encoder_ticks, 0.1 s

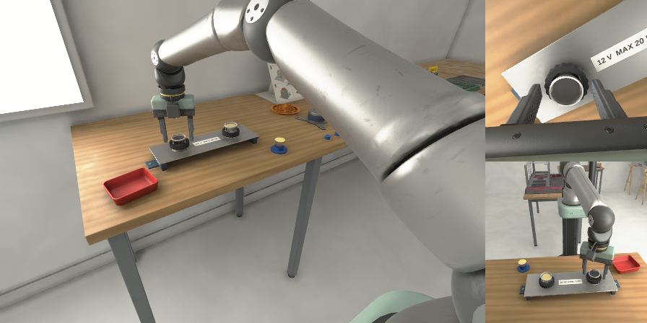R joints 13 67 33 49 -31 71 -143, 744 0 69, 0 0 -100, -41 -91 0, 64. Torso joints 507. Base. Camera 86 203 401, 71 -47 -53, -54 -84 2
2191,2807,2418,2604,1691,2857,422,64,507,0,0,2048

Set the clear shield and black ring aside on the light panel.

2191,2807,2418,2604,1691,2857,422,35,507,0,0,2048
